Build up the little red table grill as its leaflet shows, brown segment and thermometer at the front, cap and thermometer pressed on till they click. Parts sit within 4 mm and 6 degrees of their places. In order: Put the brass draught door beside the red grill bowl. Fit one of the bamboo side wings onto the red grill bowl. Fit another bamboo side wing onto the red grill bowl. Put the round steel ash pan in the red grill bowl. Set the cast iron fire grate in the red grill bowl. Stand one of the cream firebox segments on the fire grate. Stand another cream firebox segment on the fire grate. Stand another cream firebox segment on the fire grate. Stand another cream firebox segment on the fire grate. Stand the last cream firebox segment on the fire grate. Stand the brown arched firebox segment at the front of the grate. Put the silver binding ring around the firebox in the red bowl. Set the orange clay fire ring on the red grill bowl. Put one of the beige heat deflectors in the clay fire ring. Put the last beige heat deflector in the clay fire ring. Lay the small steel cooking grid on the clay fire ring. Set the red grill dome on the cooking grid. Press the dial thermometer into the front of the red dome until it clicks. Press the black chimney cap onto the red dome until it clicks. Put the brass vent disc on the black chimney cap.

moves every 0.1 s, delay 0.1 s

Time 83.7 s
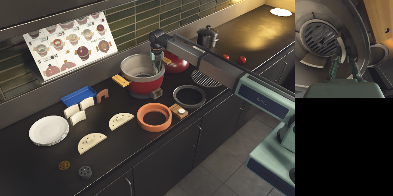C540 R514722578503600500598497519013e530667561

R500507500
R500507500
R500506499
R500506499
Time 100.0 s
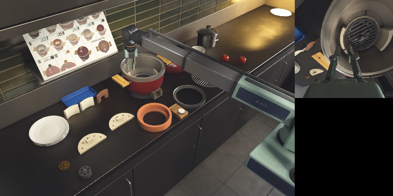C540 R475710567497600501595503530020e496657553

R519476457511463505500
R507481453512459504500
R493487451513457503514
R479493452514457501500
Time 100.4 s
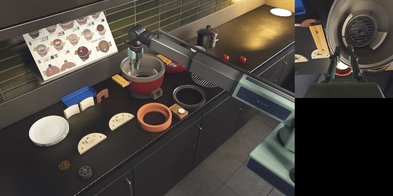C540 R480701551488599511572501570020e507649532

R467500453514456500500
R456507456515456498500
R449514459515457497500
R443520462516458497500
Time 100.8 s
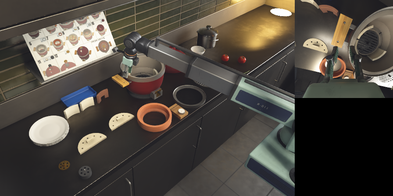C540 R470702538482597519536489593034e503650518

R440524466516460497500
R439527470516462496500
R438530474516464496500
R436532479516466495500
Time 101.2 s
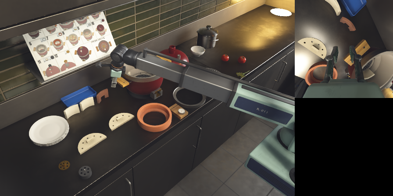C540 R451710528476593526492471595034e489658504

R436533482516468496500
R436534486516470496500
R439536491516473496500
R444537496514478496500
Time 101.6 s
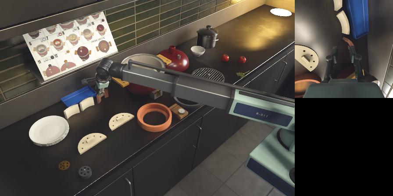C540 R430721522470589533458456580034e473669496

R454536501511483497500
R467531505507489498500
R480524506
R490516505
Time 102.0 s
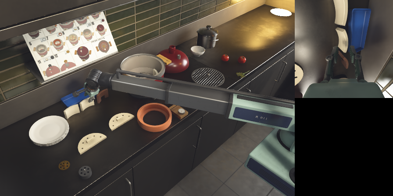C540 R415732522467586538443450565034e459681493

R495509504
hold
hold
hold
